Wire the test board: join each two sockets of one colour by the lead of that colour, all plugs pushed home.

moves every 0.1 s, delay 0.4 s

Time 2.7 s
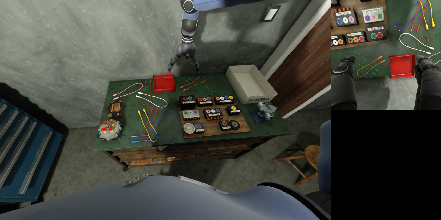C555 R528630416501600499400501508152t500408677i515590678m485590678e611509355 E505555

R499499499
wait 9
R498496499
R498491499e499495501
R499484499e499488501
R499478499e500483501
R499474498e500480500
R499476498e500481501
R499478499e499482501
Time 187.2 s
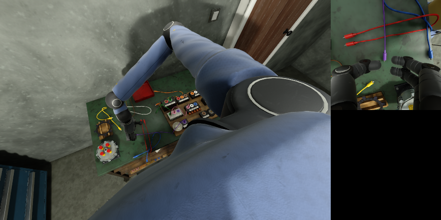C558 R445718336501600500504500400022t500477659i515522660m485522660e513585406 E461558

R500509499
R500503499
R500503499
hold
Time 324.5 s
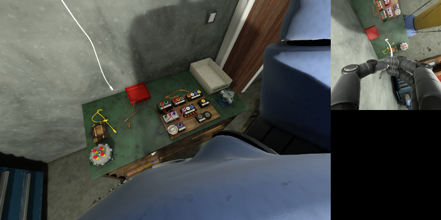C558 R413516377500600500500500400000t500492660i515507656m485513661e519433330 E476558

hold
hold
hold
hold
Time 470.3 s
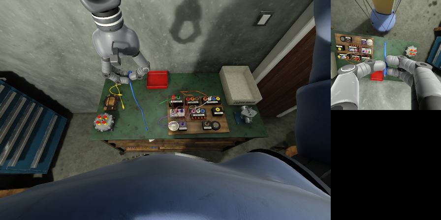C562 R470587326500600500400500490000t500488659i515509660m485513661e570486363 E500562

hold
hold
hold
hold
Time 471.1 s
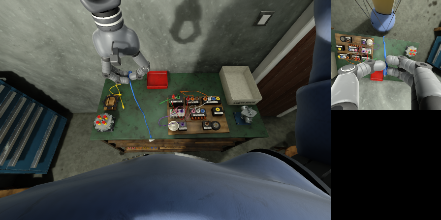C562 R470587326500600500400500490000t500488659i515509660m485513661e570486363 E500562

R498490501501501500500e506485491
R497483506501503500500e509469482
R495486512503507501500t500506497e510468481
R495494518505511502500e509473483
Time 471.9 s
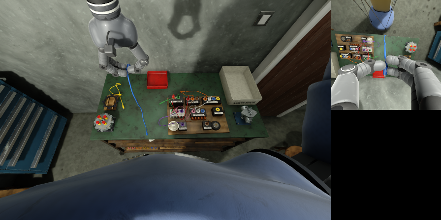C562 R469582331499600504400499498000t500488659i515509660m485513661e572476357 E500562

R500498539507519506500t500511493i500494496m500489495e513506502
R500498543507519507500t500512492i500493495m500488494e513508503
R499498549508520508500t500512492
R500499554508521509500i500493496
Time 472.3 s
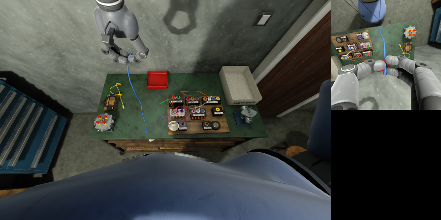C562 R468581345495599514403492521000t500488659i515508660m485513661e575467351 E500562

R503500556508521510500e517515506
R508500556509522511500
R514500554509522512500
R519501550508521513500e531521505
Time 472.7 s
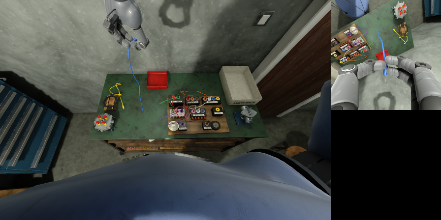C562 R468581363491597524413480545000t500488659i515507659m485513661e580470352 E500562

R523502544507520513500e534521503
R525502538506518513500e536526503
R528503536507519514500e542535504
R533504537507520516500e547537501
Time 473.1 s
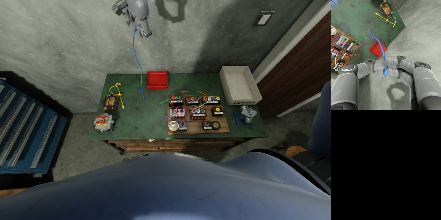C562 R473581392485590540440459569000t500488659i515507659m485513661e589477354 E500562

R532504532506517515500e544530496
R525503521504512511500
R517502513503508508500
R514501511503507507500t500509494i500496497m500490495
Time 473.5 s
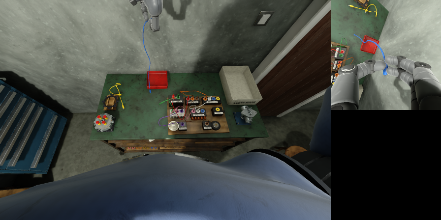C562 R484582410480582553472443578000t500488659i515507659m485513661e604487355 E500562

R514501511503507507500t500506496i500499499m500493497e526531499
R517502513502507508500e530553503
R523503515502508509500t500507496i500498499m500492497e535565501
R528503516503509510500t500508495i500496498m500491496e536566496
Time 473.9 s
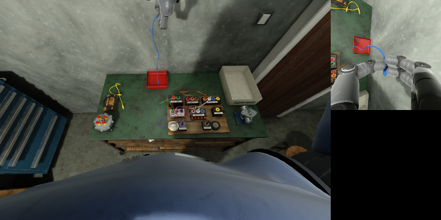C562 R495584420477576561496437577000t500488659i515507659m485513661e618497353 E500562

R529503515503509510500t500510494i500495497m500490495e535561491
R528503513503509511500t500511493i500494496m500489494e533557487
R530503512504510513500t500512492i500493496m500488494e535557482
R533503512504511514500t500513492e537555474
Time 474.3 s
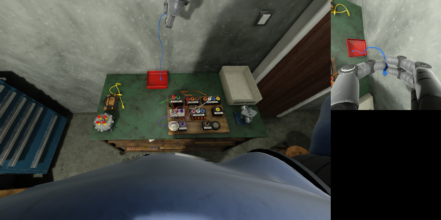C562 R504585427475571566514435575000t500488659i515508659m485513661e630515354 E500562

R534503511504511515500e536550470
R530504509504510515500e533549470
R528504507503509516500e531548467
R528505505503509518500e531547462
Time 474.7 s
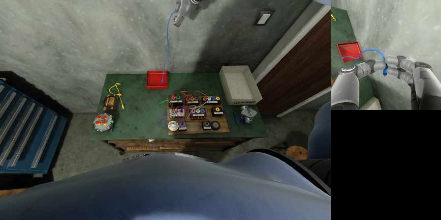C562 R518586434473564572537437569000t500488659i515507659m485513661e644539348 E500562

R528504505504510519500e529543460
R527509504504510520500
R524515502504509520500
R518526499504508520500
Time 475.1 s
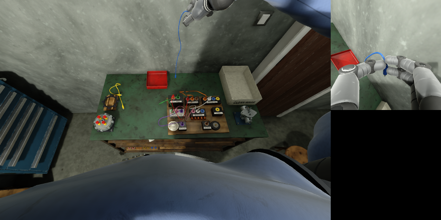C562 R530589438471556578558445560000t500489659i515507659m485513661e657560337 E500562

R510537496504507519500
R502541493503506517500e512537466
R495539491503505516500e506533473
R490527491503504515500
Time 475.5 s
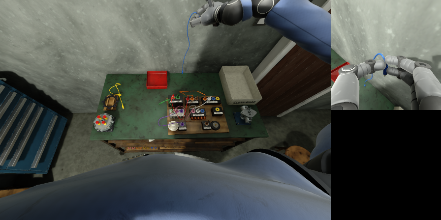C562 R544594441469542585582466546000t500489659i515507659m485513661e668575321 E500562

R486514493503503514500
R487505496502502509500
R493501498
hold
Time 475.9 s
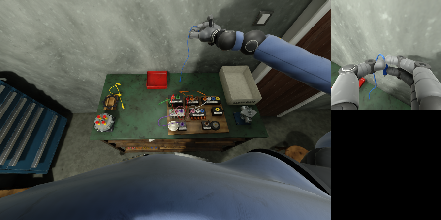C562 R545612439468532589592488538000t500489659i515507659m485513661e672591308 E500562

R498499498501500500500
hold
hold
hold
